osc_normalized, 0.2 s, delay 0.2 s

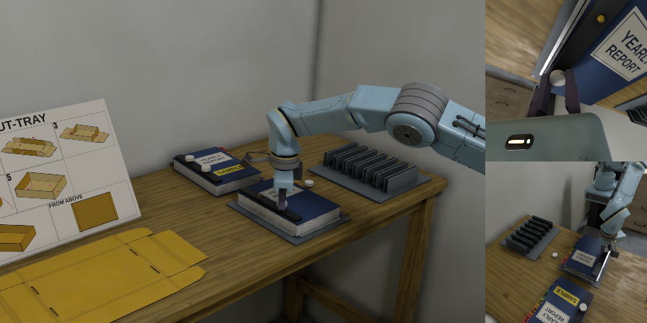R 704 211 869, 0 1 -100, 71 -70 -1, 23. Base. Camera -178 1120 1531, 68 -60 -41, -65 -76 3

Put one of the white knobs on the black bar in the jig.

[-0.013, -0.004, 0.000, 0.002, 0.000, -0.294, 1.00, 0.000, 0.000, 0.000]
